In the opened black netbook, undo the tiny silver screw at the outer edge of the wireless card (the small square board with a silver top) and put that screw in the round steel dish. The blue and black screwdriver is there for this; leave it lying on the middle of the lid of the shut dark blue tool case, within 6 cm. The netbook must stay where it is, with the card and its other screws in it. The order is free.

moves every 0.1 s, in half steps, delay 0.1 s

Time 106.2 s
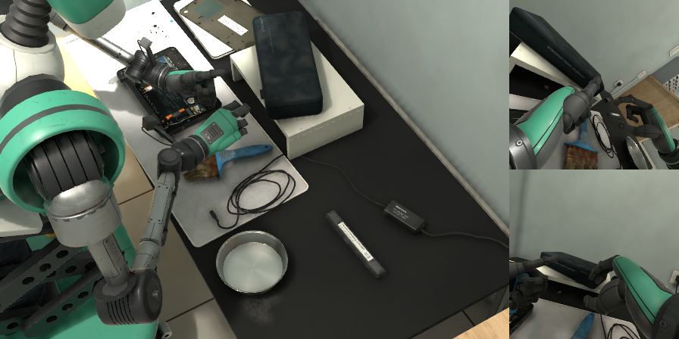C552 R469813533527567569573439530032t515523625i524570625m506570625r490540566l479539559e430784409 L456821550549510413413497451000t567406580i523458559m505459560r488465551l471456557e350761581

L514512518493456499500
L512514519493456499500
L512516516496456499500
L511516518496456499500
L508516521494456497500
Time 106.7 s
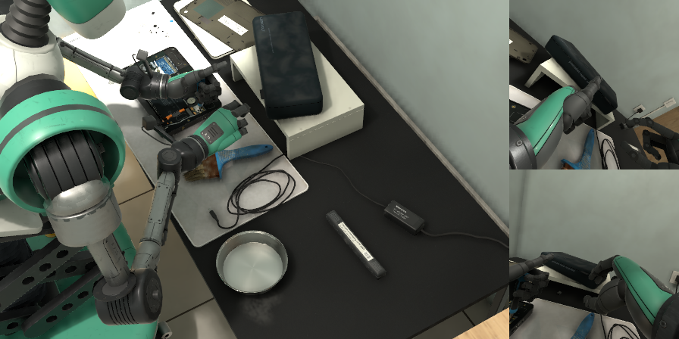C552 R469813533527567569573439530032t515523625i524570625m506570625r490540566l479539559e430784409 L462821555577510437437497422000t567406580i523458559m505460560r488465551l471456557e341771567

L504516522493456496500
L504518520494458497500
L502518518496458496500
L500518521496456496500
L498516523494456495500
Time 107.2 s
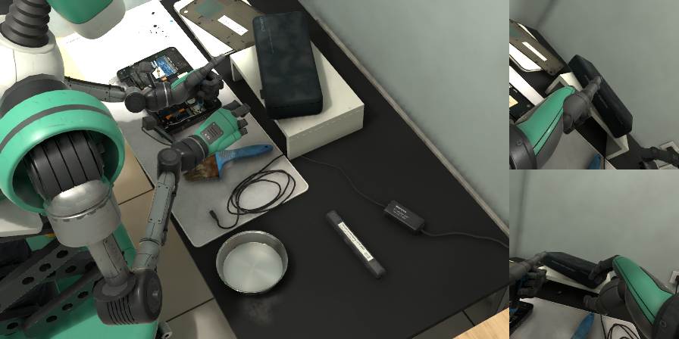C552 R469813533527567569573439530032t515523625i524570625m506570625r490540566l479539559e430784409 L465821562595511470470497405000t567406580i523458559m505459560r488465551l471456557e339782538

L497518521494458495500
L495518512497472495500
L493518502497488495500
hold
hold
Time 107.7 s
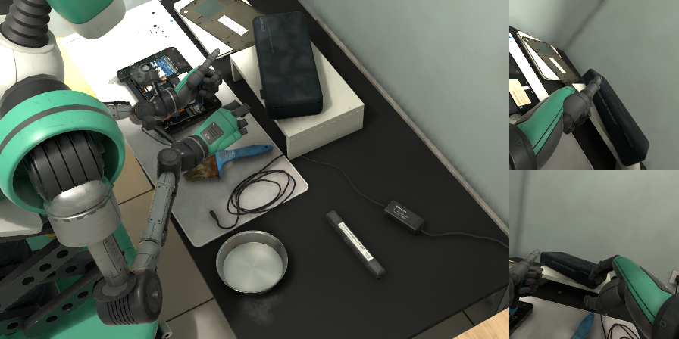C552 R469813533527567569573439530032t515523625i524570625m506570625r490540566l479539559e430784409 L466821566599511492492497400000t567406580i523458559m505459560r488465551l471456557e343785524

L494516497
L494512489497514495500
L493506481495530493500
L490504478495538493500
L492504476497540495500
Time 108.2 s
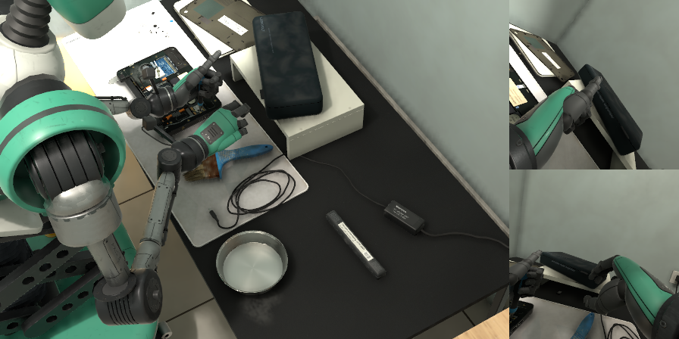C552 R469814533527567569573439530032t515523625i524570625m506570625r490540566l479539559e430784409 L465821563596510475475496403000t567406580i523458559m505459560r488465551l471456557e339783537

L492504476497542497500
L489504477497542497500
L486502477497542497500
L485502478497542497500
L482502481497542497500
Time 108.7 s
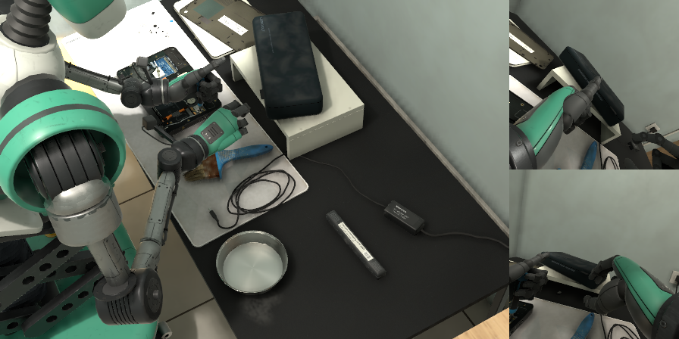C552 R469813533527567569573439530032t515523625i524570625m506570625r490540566l479539559e430784409 L462821555581508442442496419000t567406580i523458559m505459560r488465551l471456557e340771566

L482504481499540499500
L484504485497540500500
L481504485497542500500
L479504484497542500500
L478504486499542499500
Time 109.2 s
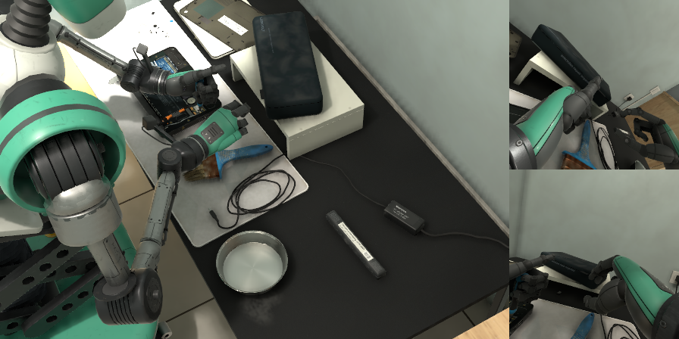C552 R469813533527567569573439530032t515523625i524570625m506570625r490540566l479539559e430784409 L456821550554508416416496445000t567406580i523458559m505459560r488465551l471456557e349761581

L475504489499542499500
L475504491497542500500
L477504493499542501500
L477504493499542501500
L476502497497542500500
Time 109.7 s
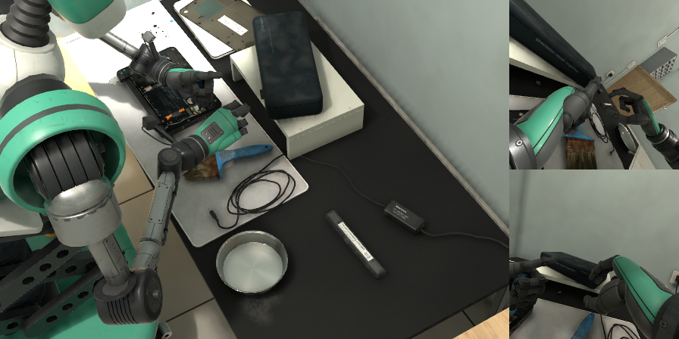C552 R469813533527567569573439530032t515523625i524570625m506570625r490540566l479539559e430784409 L449821547520508402402496480000t567406580i523458559m505459560r488465551l471456557e359758585

L477502498497540500500
L483504498500526500500
L493506499
hold
hold
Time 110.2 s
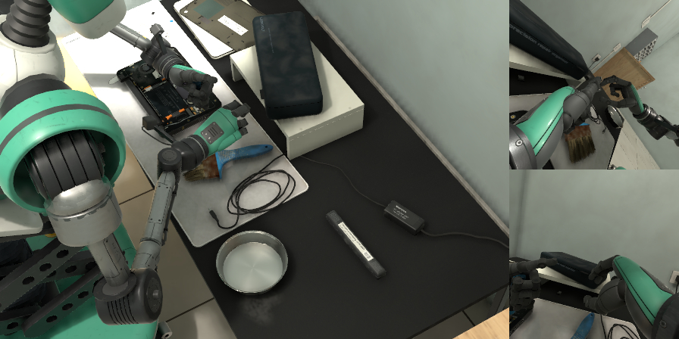C552 R469813533527567569573439530032t515523625i524570625m506570625r490540566l479539559e430784409 L445821547501508400400497499000t567406580i523458559m505459560r488465551l471456557e365758585

L499504501499500501500
L499508501
L500512500499498501500
L507512501499484501500
L513512504497470500500
L520512507496460502500
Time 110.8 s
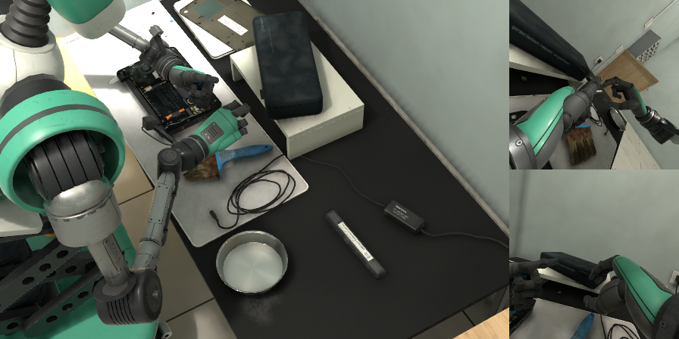C552 R469813533527567569573439530032t515523625i524570625m506570625r490540566l479539559e430784409 L448821547511509401401497489000t567406580i523458559m505459560r488465551l471456557e362758585

L520514507496458502500
L519514509496458502500
L518514510494458500500
L519514512494456500500
L518514513494456500500
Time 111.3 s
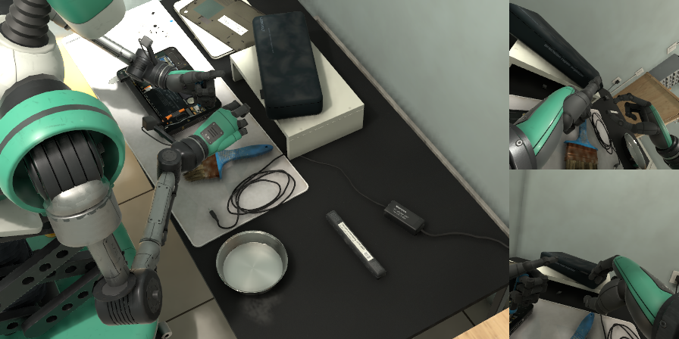C552 R469813533527567569573439530032t515523625i524570625m506570625r490540566l479539559e430784409 L455821549546510412411497454000t567406580i523458559m505459560r488465551l471456557e352760582

L515514516493456499500
L514514518493456499500
L512516519493456499500
L511516518494456497500
L510516519494456497500
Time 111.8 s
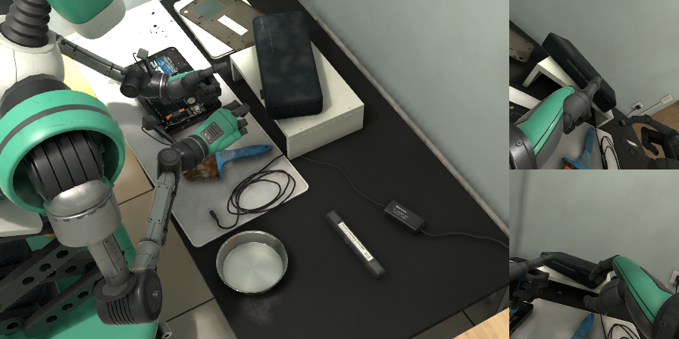C552 R469813533527567569573439530032t515523625i524570625m506570625r490540566l479539559e430784409 L461821554575510434434497425000t567406580i523458559m505459560r488465551l471456557e343769571

L508518521494456497500
L507518519494458497500
L503516521493458496500
L501516523494456495500
L501518520496456496500
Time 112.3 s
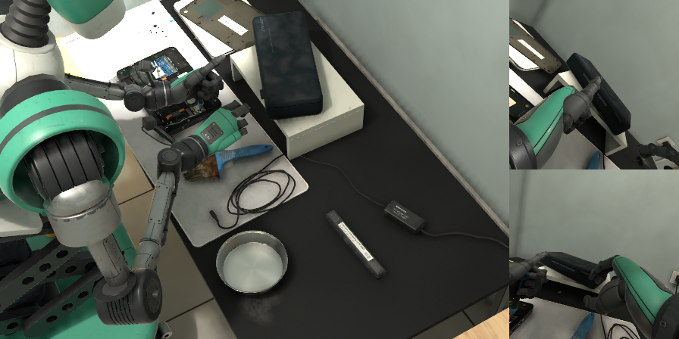C552 R469813533527567569573439530032t515523625i524570625m506570625r490540566l479539559e430784409 L465821561594511466466497406000t567406580i523458559m505459560r488466551l471456557e338781544

L500518521496456496500
L495516520495458493500
L494516513495472493500
hold
hold
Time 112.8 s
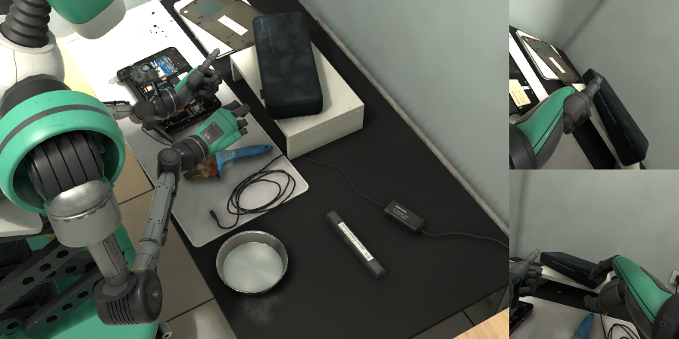C552 R469813533527567569573439530032t515523625i524570625m506570625r490540566l479539559e430784409 L466821566599510492492497400000t567406580i523458559m505459560r488465551l471456557e343785523

L494516497
hold
L494512489497512495500
L493506481497530495500
L493506475497540495500
L492504476497540495500
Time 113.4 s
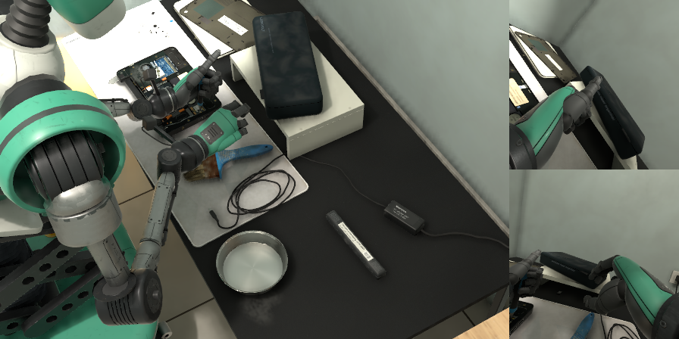C552 R469814533527567569573439530032t515523625i524570625m506570625r490540566l479539559e430784409 L466821563597510478479496402000t567406580i523458559m505459560r488465551l471456557e339783536

L490502478496540496500
L489504477497542497500
L486504477497542497500
L485502481497540497500
L483502482497540497500
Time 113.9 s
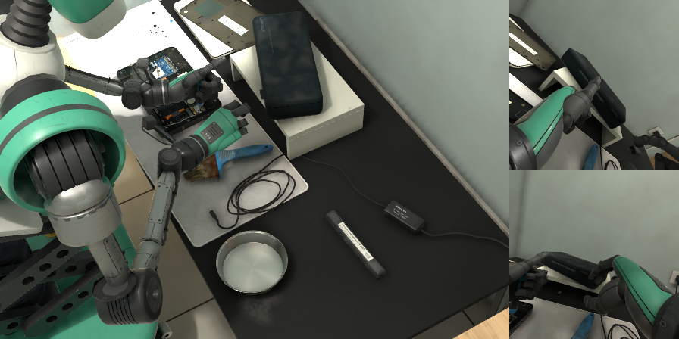C552 R469813533527567569573439530032t515523625i524570625m506570625r490540566l479539559e430784409 L463821556583509445445496417000t567406580i523458559m505459560r488465551l471456557e340772566

L483504480499542499500
L483504482497542500500
L479504484497542500500
L478504486497542500500
L478504486499542499500
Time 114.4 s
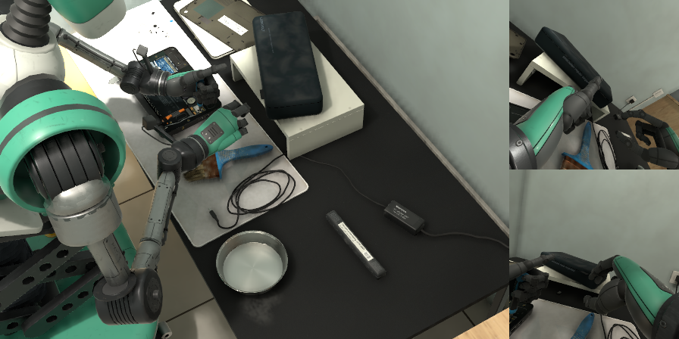C552 R469813533527567569573439530032t515523625i524570625m506570625r490540566l479539559e430784409 L457821551557508418418496442000t567406580i523458559m505459560r488465551l471456557e349761581

L477504487499542499500
L475504491497542500500
L476504494497542500500
L476504494497542500500
L477504496499542501500
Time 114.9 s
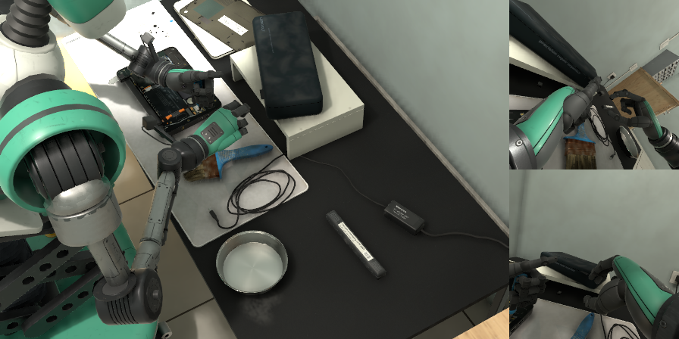C552 R469813533527567569573439530032t515523625i524570625m506570625r490540566l479539559e430784409 L450821548523508403403497476000t567406580i523458559m505459560r488465551l471456557e359758585

L477504498499540501500
L484504499499526501500
hold
hold
hold
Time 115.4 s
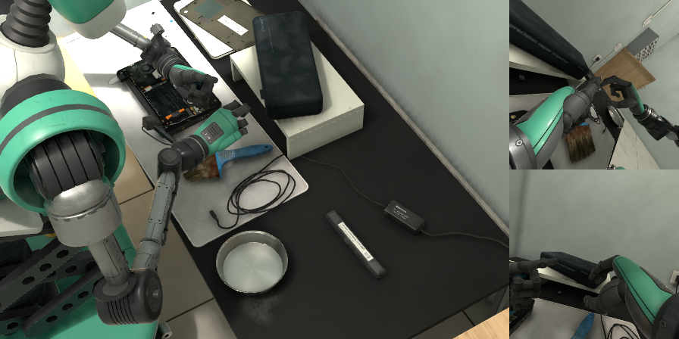C552 R469813533527567569573439530032t515523625i524570625m506570625r490540566l479539559e430784409 L445820547501508400400496499000t567406580i523458559m505459560r488465551l471456557e365758585

L500506500
L500510500
L501512501499492499500
L509512502497478500500
L519514503499464501500
L520512507496458502500
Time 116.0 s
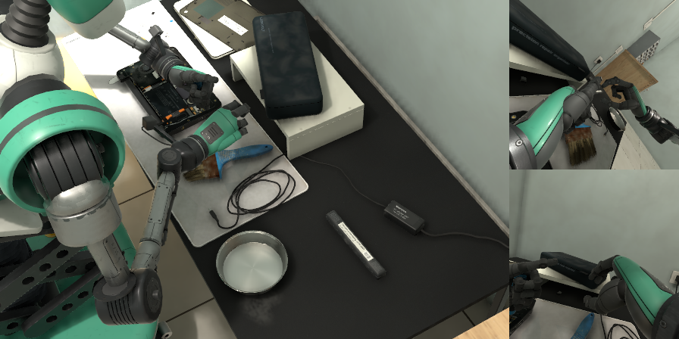C552 R469813533527567569573439530032t515523625i524570625m506570625r490540566l479539559e430784409 L448821547511509401401497489000t567406580i523458559m505459560r488465551l471456557e361758585

L519512509494458500500
L518514510494458500500
L518514510494458500500
L518514513494456500500
L518514513494456500500
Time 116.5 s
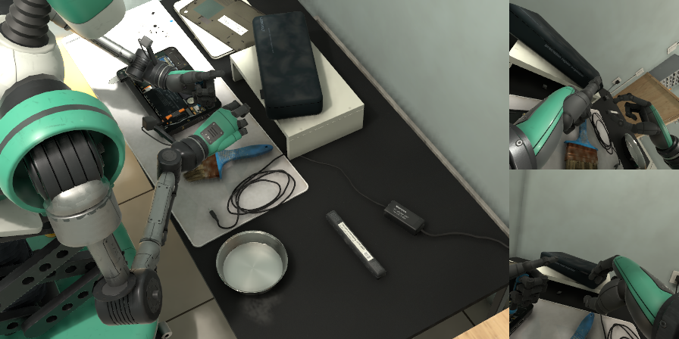C552 R469813533527567569573439530032t515523625i524570625m506570625r490540566l479539559e430784409 L455821549546510412411497454000t567406580i523458559m505459560r488465551l471456557e351761582

L515514516493456499500
L514514518493456499500
L512516519493456499500
L509516516494458497500
L508516518494458497500
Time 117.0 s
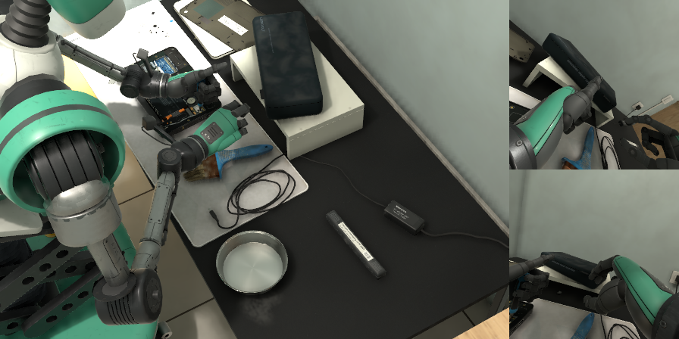C552 R469813533527567569573439530032t515523625i524570625m506570625r490540566l479539559e430784409 L461821554575510435435497424000t567406580i523458559m505459560r488465551l471456557e342770569

L508518521494456497500
L504516522493456496500
L501516520494456495500
L501518523494456495500
L500518521496456496500
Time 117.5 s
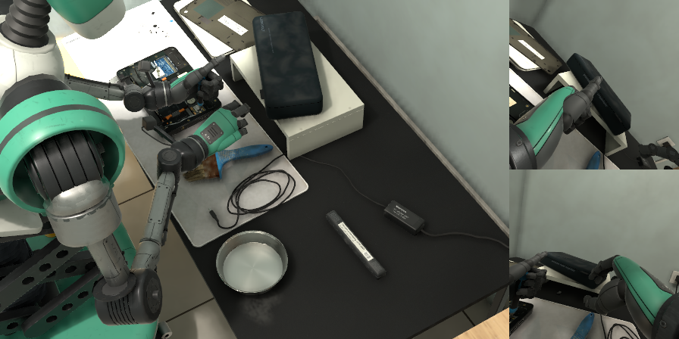C552 R469813533527567569573439530032t515523625i524570625m506570625r490540566l479539559e430784409 L465821561594510466467497406000t567406580i523458559m505459560r488465551l471456557e339782541

L498518520496458496500
L495518517494464495500
hold
L494518500497492495500
hold
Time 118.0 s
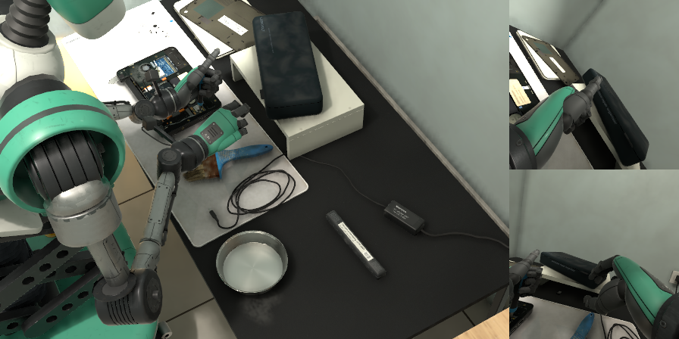C552 R469813533527567569573439530032t515523625i524570625m506570625r490540566l479539559e430784409 L466821566599511492492497400000t567406580i523458559m505459560r488465551l471456557e344785523

hold
L493514493495506493500
L492508485495522493500
L492506479495534493500
L493506475497540495500
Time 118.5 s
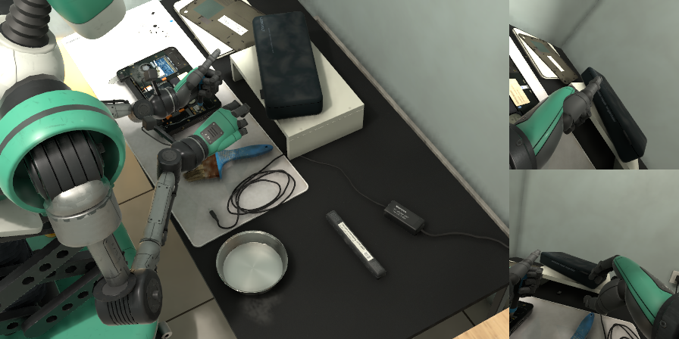C552 R469814533527567569573439530032t515523625i524570625m506570625r490540566l479539559e430784409 L466821564598511482482496402000t567406580i523458559m505459560r488465551l471456557e340784533

L490504475497540495500
L489502479496540496500
L489504477497542497500
L487504478497542497500
L483504480497542497500
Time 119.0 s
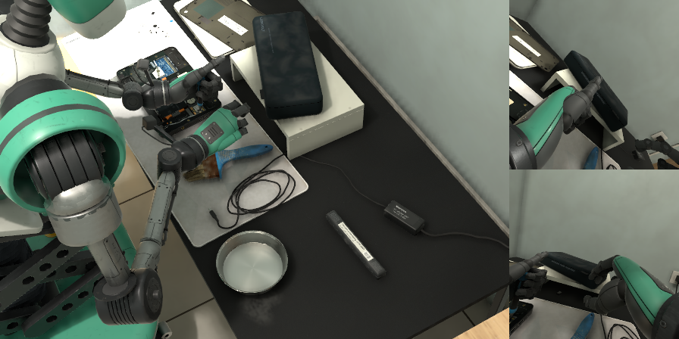C552 R469813533527567569573439530032t515523625i524570625m506570625r490540566l479539559e430784409 L463821557585509448448496415000t567406580i523458559m505459560r488465551l471456557e339773563

L480502480497542497500
L481502483496542499500
L482504484497540500500
L481504485499540499500
L478504486499542499500
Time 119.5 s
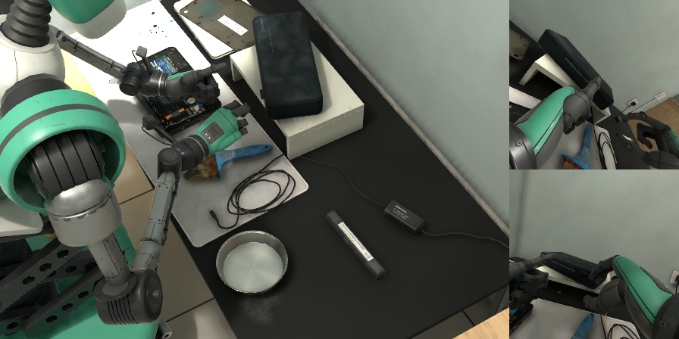C552 R469813533527567569573439530032t515523625i524570625m506570625r490540566l479539559e430784409 L458821551560508421421496439000t567406580i523458559m505459560r488465551l471456557e348762580

L478504488497542500500
L477504490497542500500
L477504493497542500500
L477504493497542500500
L476504494499542499500
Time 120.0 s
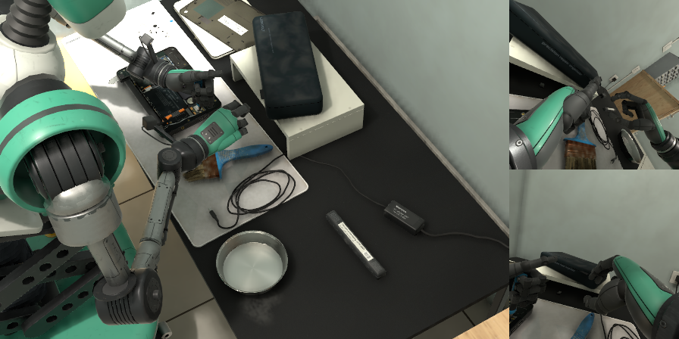C552 R469813533527567569573439530032t515523625i524570625m506570625r490540566l479539559e430784409 L451821548527508404404496472000t567406580i523458559m505459560r488465551l471456557e358758585

L476504494500542500500
L480504498499534501500
L489502501497518500500
hold
hold
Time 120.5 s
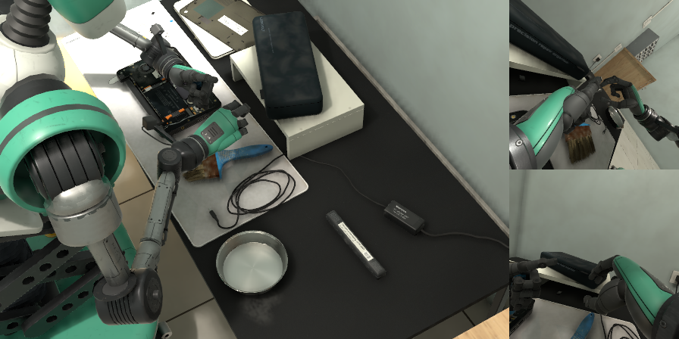C552 R469814533527567569573439530032t515523625i524570625m506570625r490540566l479539559e430784409 L445820547501507400400496499000t567406580i523458559m505459560r488465551l471456557e365758585

hold
L500506500
L500510500
L504510501499492501500
L513512501499476501500
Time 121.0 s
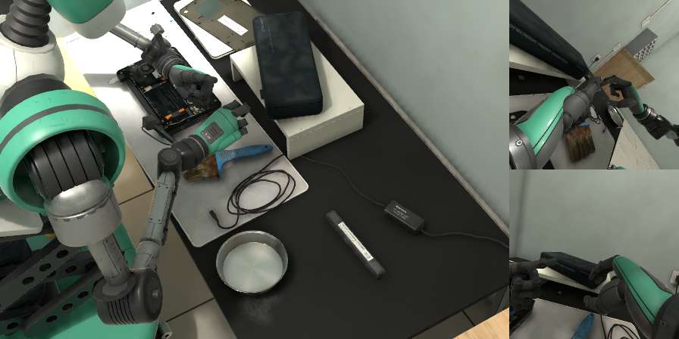C552 R469813533527567569573439530032t515523625i524570625m506570625r490540566l479539559e430784409 L446821547503508400400497497000t567406580i523458559m505459560r488465551l471456557e365758585

L519514503499464501500
L519512506496460502500
L519512509494458500500
L519512512494458500500
L519514512494456500500
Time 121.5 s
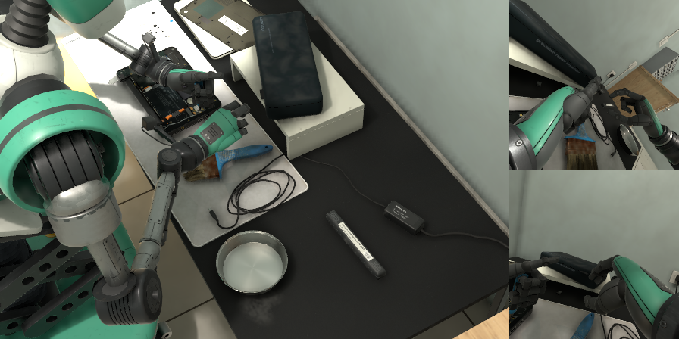C552 R469814533527567569573439530032t515523625i524570625m506570625r490540566l479539559e430784409 L453821548535509407407497464000t567406580i523458559m505459560r488465551l471456557e355759584

L518514513494456500500
L516516515494456500500
L517514518493456499500
L512514516494456497500
L511516515494458497500
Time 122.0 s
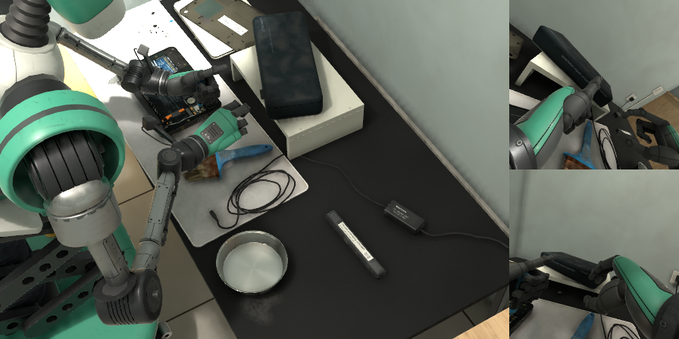C552 R469813533527567569573439530032t515523625i524570625m506570625r490540566l479539559e430784409 L460821553567510427427497432000t567406580i523458559m505459560r488466551l471456557e345766575

L509516516494458497500
L510516519494456497500
L507516519494456497500
L504516522493456496500
L504518522493456496500
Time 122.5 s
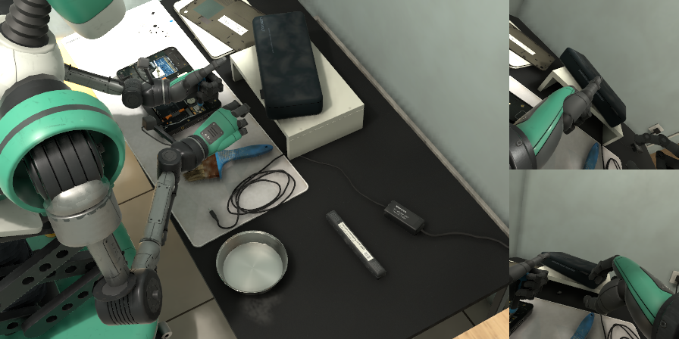C552 R469813533527567569573439530032t515523625i524570625m506570625r490540566l479539559e430784409 L464821559589511456456497410000t567406580i523458559m505459560r488466551l471456557e338778553

L501516523494456495500
L500518521496456496500
L500518521496456496500
L497518516496464496500
L493518507495480493500
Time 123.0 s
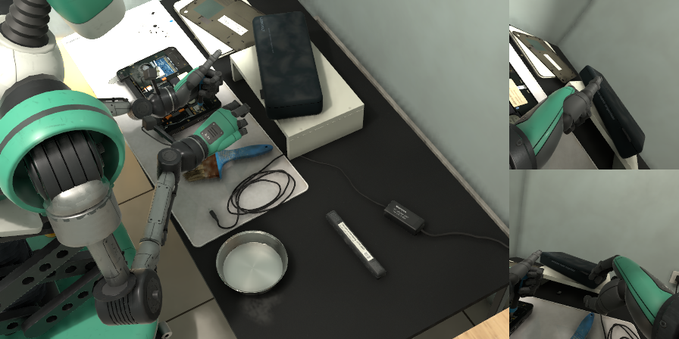C552 R469813533527567569573439530032t515523625i524570625m506570625r490540566l479539559e430784409 L466821566599511490490497401000t567406580i523458559m505459560r488465551l471456557e343785524

hold
hold
hold
L495514493497506495500
L492508485495522493500
L492506479495534493500
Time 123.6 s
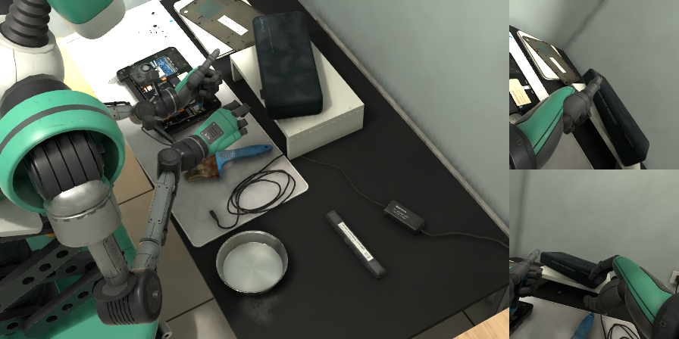C552 R469813533527567569573439530032t515523625i524570625m506570625r490540566l479539559e430784409 L466821565599511488489497401000t567406580i523458559m505459560r488465551l471456557e342785527

L492504476495540493500
L490504475497540495500
L489504477498540496500
L489504479497540497500r500497497
L486504477497542497500
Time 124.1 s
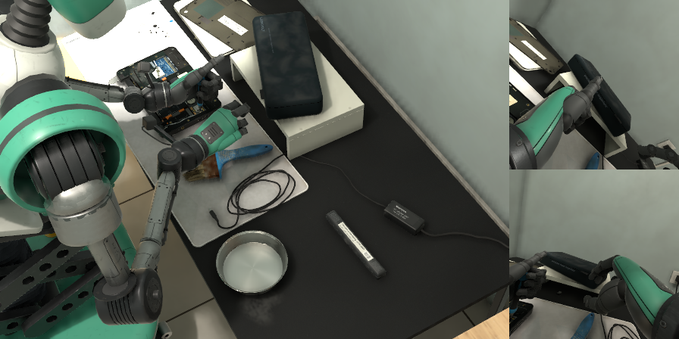C552 R469813533527567569573439530032t515523625i524570625m506570625r490540566l479539559e430784409 L464821558589509455455496411000t567406580i523458559m505459560r488465551l471456557e338776557

L483504480497542497500
L483504482496542499500
L482502484496542499500
L479502484496542499500
L479504484499542499500
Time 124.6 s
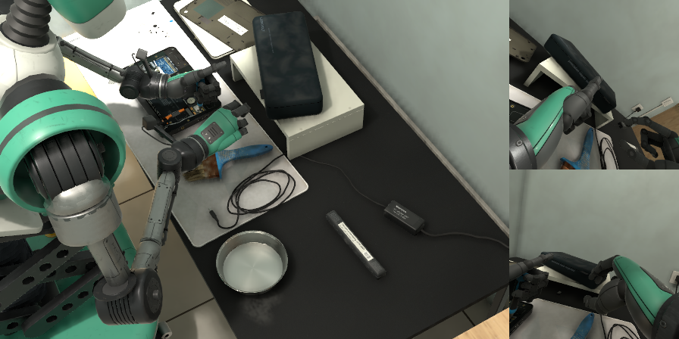C552 R469813533527567569573439530032t515523625i524570625m506570625r490540566l479539559e430784409 L459821552566508425425496434000t567406580i523458559m505459560r488465551l471456557e346764578

L479504487499540499500
L480502490497540500500
L478504488497542500500
L477504490499542499500
L475504491500542500500
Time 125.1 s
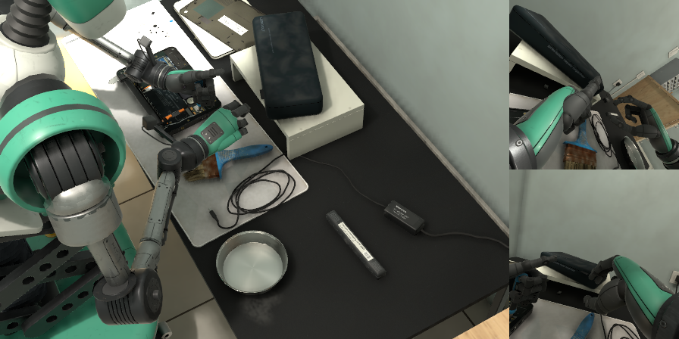C552 R469813533527567569573439530032t515523625i524570625m506570625r490540566l479539559e430784409 L452821548534508406406496465000t567406580i523458559m505459560r488465551l471456557e356759584

L478504494499542501500
L476502497497542500500
L477504498499534499500
L487504499499520499500
L497504500499506501500
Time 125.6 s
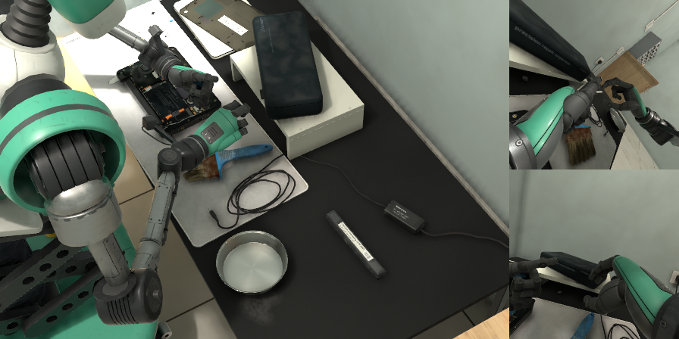C552 R469813533527567569573439530032t515523625i524570625m506570625r490540566l479539559e430784409 L445821547502508400400497498000t567406580i523458559m505459560r488465551l471456557e365758585

hold
hold
L497502503496500499500
L495500509490500496500
L492498515484500494500
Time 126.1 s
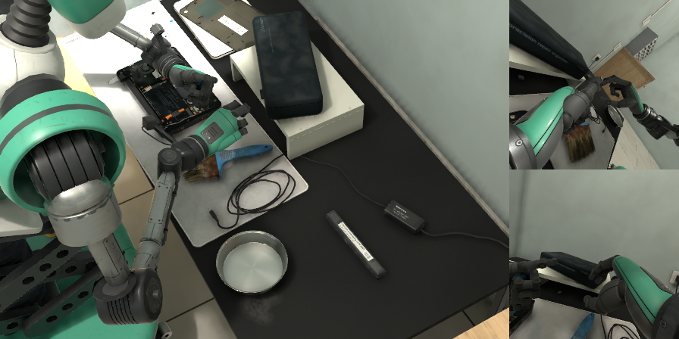C552 R469813533527567569573439530032t515523625i524570625m506570625r490540566l479539559e430784409 L445820547500506400400497499000t567406580i523458559m505459560r488465551l471456557e365759585

L492500517481500494500
L497502516483498495500
L498506509
hold
L499510501
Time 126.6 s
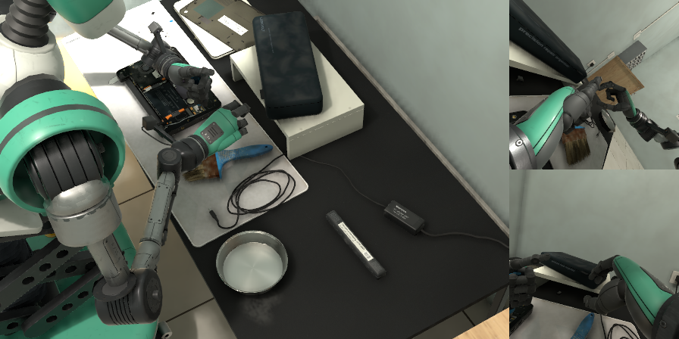C552 R469813533527567569573439530032t515523625i524570625m506570625r490540566l479539559e430784409 L444818550501496400400501499000t567406580i523458559m505459560r488465551l471456558e367761583

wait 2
L497510500
hold
L497512500496494499500
L507512501494478500500
L514512499496464502500
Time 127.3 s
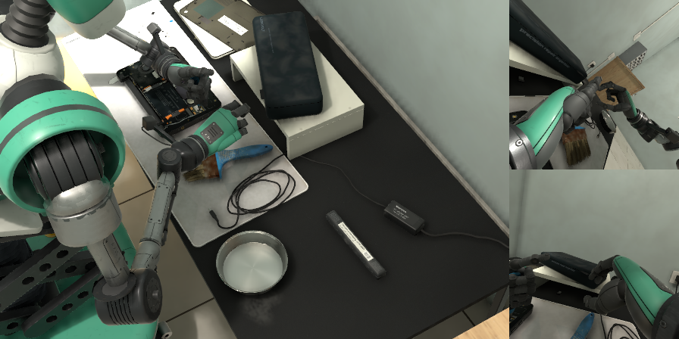C552 R469813533527567569573439530032t515523625i524570625m506570625r490540566l479539559e430784409 L445819550507497400400502493000t567406580i523458559m505459560r488465551l471456558e365761583

L516512501496458502500
L514512505494458500500
L516512506493458502500
L517512508493456502500
L515514508494456500500
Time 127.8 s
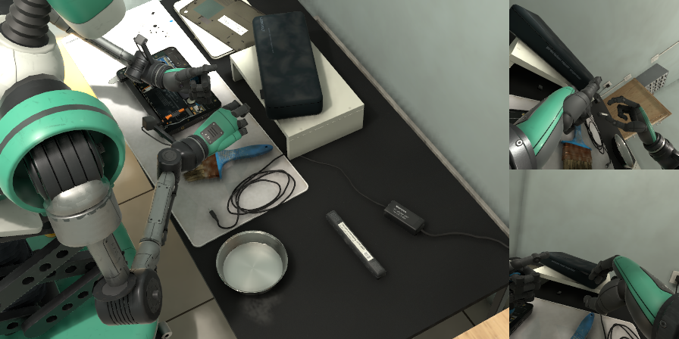C552 R469813533527567569573439530032t515523625i524570625m506570625r490540566l479539559e430784409 L452819551543497410410502457000t567406580i523458559m505459560r488465551l471456557e354762581

L513514509494456500500
L512514511493456499500
L512514511493456499500
L509514511493458499500
L509516514493458499500
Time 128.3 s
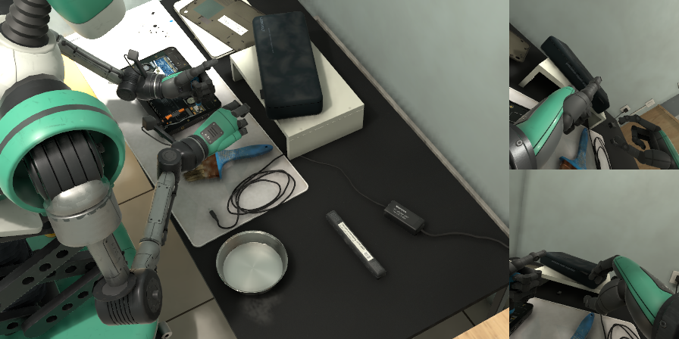C552 R469813533527567569573439530032t515523625i524570625m506570625r490540566l479539559e430784409 L457819555572498431431502428000t567406580i523458559m505459560r488465550l471456557e344767573

L509516514493456499500
L508516515493456499500
L506516514494456497500
L505518515494456497500
L502516518493454496500
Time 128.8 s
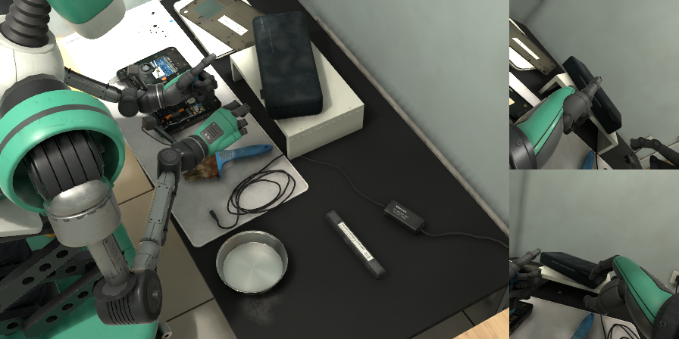C552 R469813533527567569573439530032t515523625i524570625m506570625r490540566l479539559e430784409 L461819560592498462462502408000t567406580i523458559m505459560r488466550l471456557e339777556

L499516516494456495500
L498516517494456495500
L498518514494462495500
hold
L496518499496492496500
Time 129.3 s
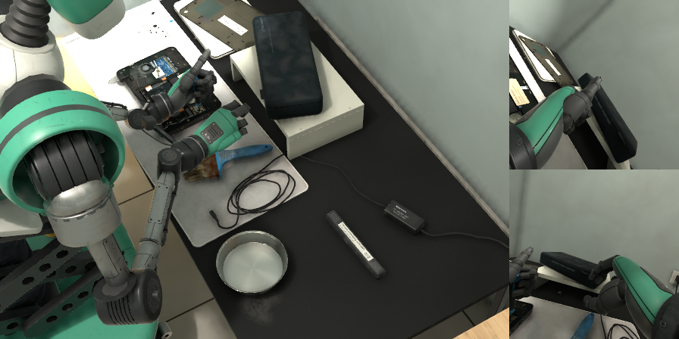C552 R469813533527567569573439530032t515523625i524570625m506570625r490540566l479539559e430784409 L462818565600498491491502400000t567406580i523458559m505459560r488465550l471456557e341783539

hold
hold
L494516497494504495500
L492510491494520495500
L489506482495534493500
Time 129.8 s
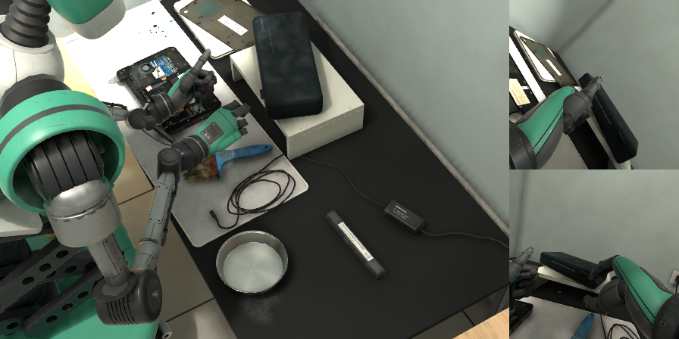C552 R469813533527567569573439530032t515523625i524570625m506570625r490540566l479539559e430784409 L462819564599499485485502401000t567406580i523458559m505459560r488465550l471456557e339782542

L490504481495538493500
L490504481496540496500
L489504482496540496500
L488504484497540497500
L488504484496540499500
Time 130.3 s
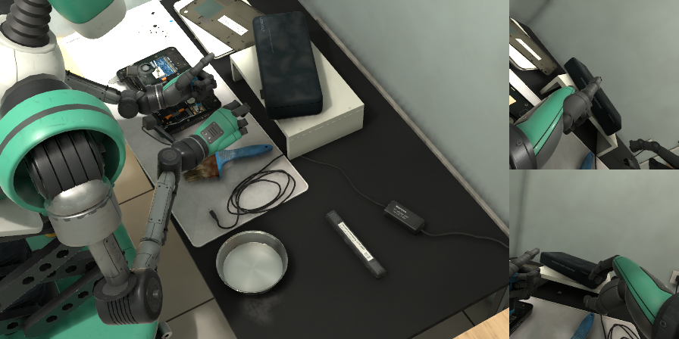C552 R469813533527567569573439530032t515523625i524570625m506570625r490540566l479539559e430784409 L459818558587497451451502413000t567406580i523458559m505459560r488465550l471456557e340773563

L486502485496540499500
L485504487496542499500
L485504487497542500500
L484504488497540500500
L482504487499540499500
